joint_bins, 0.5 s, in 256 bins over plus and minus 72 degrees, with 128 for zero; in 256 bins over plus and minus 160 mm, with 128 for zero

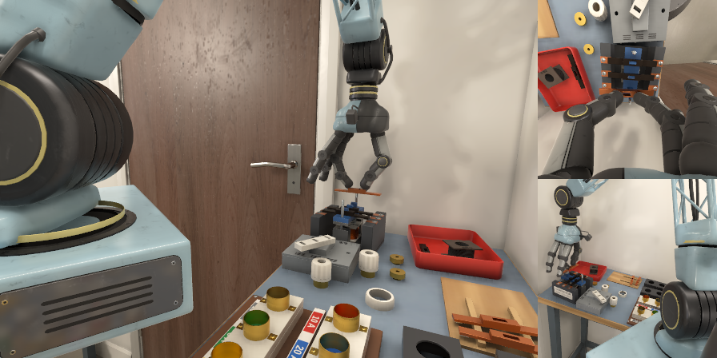R joints 31 25 45 115 -22 50 -89, 620 59 151, -1 1 -100, -43 90 1, 16, tips 0 -19 176, 30 100 174, 0 20 179, -30 94 176. Torso joints 480. Camera 88 -397 264, 53 83 -17, 84 -54 0

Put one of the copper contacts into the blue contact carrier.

125 130 127 129 126 125 131 2 128 128 128 128 128 128 128 128 128 128 128 128 128
